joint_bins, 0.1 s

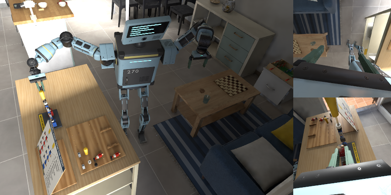R joints 74 129 -91 79 -15 61 -91, 166 -749 289, 71 18 -68, 25 -97 0, 17. L joints 14 132 24 105 137 -97 28, 334 367 513, 0 0 -100, 0 -100 0, 110. Torso joints 488. Base. Camera 1423 -359 1403, -67 23 -71, 25 97 8

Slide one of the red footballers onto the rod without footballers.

136 123 115 126 129 122 121 0 128 128 128 128 128 128 128 255 128 128 128 128
